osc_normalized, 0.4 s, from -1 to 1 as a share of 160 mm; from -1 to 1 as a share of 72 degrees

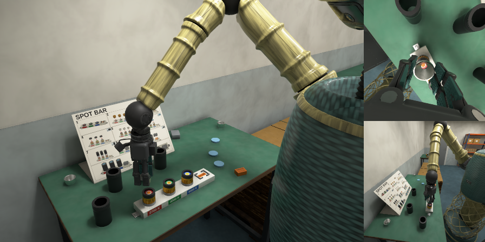R 619 40 942, 0 -1 -100, 41 -91 1, 44. Base. Camera 111 634 1496, 47 -78 -41, -86 -51 0

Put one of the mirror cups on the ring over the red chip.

[-0.020, -0.009, -0.020, 0.000, 0.000, 0.000, 0.33, 0.000, 0.000, 0.000]
